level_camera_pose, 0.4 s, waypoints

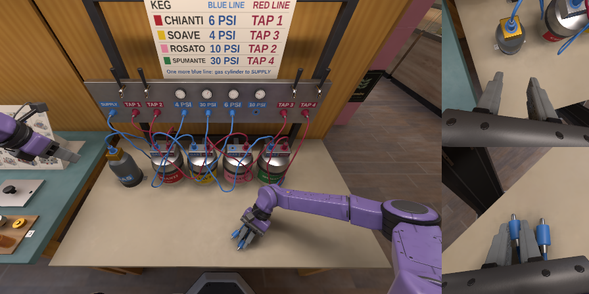R 84 718 160, -46 69 -56, -77 0 64, 17. L -473 409 332, 15 94 31, 91 -1 -42, 38. Base. Head 1 48. Camera 738, 0 74 67, 100 0 0
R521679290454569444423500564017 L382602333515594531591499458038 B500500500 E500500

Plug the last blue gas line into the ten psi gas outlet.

R521673290454569445423500564000
